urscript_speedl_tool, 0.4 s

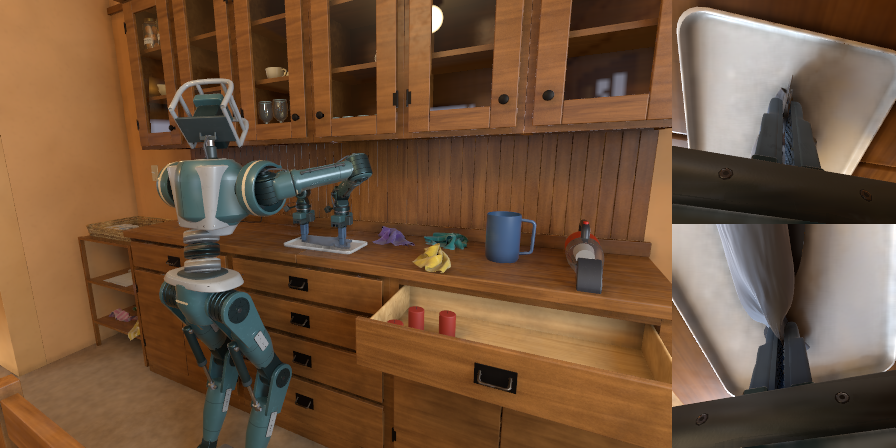R 17 384 1526, 0 100 1, 51 -1 86, 3. L -153 385 1630, 1 100 0, 52 0 86, 5. Base. Camera 599, -1 20 98, 100 3 0

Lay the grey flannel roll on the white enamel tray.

speedl(in_tool([0.000, -0.014, 0.008, 0.00, 0.00, 0.00]), a=5) # right
rq_move(252) # right
speedl(in_tool([0.001, -0.013, 0.009, 0.00, 0.00, 0.00]), a=5) # left
rq_move(246) # left
set_base([0.000, 0.000, 0.000])
